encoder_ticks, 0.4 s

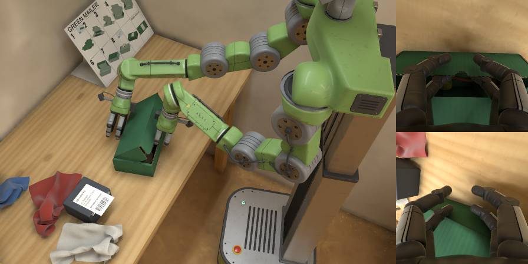R joints -9 39 24 23 56 -84 112, 691 23 884, 17 53 -83, 12 -85 -52, 31, tips 19 -23 147, 18 23 146, -18 23 147, -18 -23 147. L joints -27 -12 58 61 34 -118 -24, 505 10 888, 21 0 -98, -1 100 0, 34, tips 18 25 147, 18 -25 146, -18 -24 146, -18 25 147. Torso joints 748. Base. Camera 232 900 2113, 10 -61 -79, -98 -19 2
1949,2489,2316,2305,2690,1088,3324,31,19,-23,147,18,23,146,-18,23,147,-18,-23,147,1740,1911,2713,2739,2436,701,1777,34,18,25,147,18,-25,146,-18,-24,146,-18,25,147,748,0,0,2048

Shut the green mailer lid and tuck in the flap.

1961,2411,2493,2332,2793,876,3512,31,19,-23,147,18,23,146,-18,22,147,-18,-24,147,1740,1913,2713,2735,2437,699,1779,34,18,25,147,18,-25,146,-18,-26,147,-18,26,147,748,0,0,2048
